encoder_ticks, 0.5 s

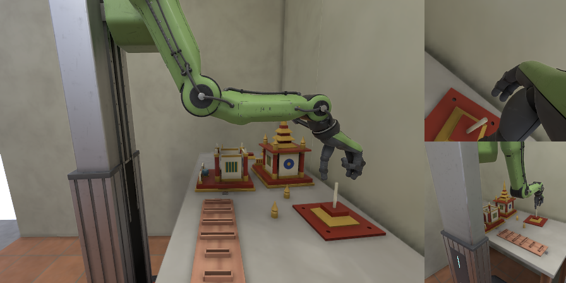R joints 16 -2 73 -52 -2, 582 -138 144, 0 0 -100, 100 4 0, 67, tips 15 6 124, 24 88 125, 6 88 125, -10 40 66. Torso joints 927. Base. Camera 189 -639 354, 6 98 -19, 100 -7 -3
2235,2031,2873,1457,2024,67,15,6,124,24,88,125,6,88,125,-10,40,66,927,0,0,2048

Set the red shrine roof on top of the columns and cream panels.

2240,2031,2833,1491,2024,67,15,6,124,24,88,125,6,88,125,-10,41,66,927,0,0,2048
